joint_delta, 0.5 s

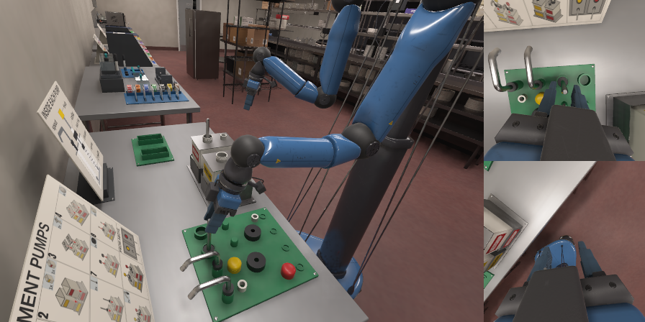R joints 23 -8 128 0 -111 -3, 373 -340 224, 15 -6 -99, -35 -94 1, 54. L joints 12 10 87 3 -77 -8, 566 304 120, 34 2 -94, 6 -100 0, 32. Torso joints 845. Base. Camera 591 757 589, -17 -84 -52, -99 14 9

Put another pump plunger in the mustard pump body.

L500500510500490501468 B500500500
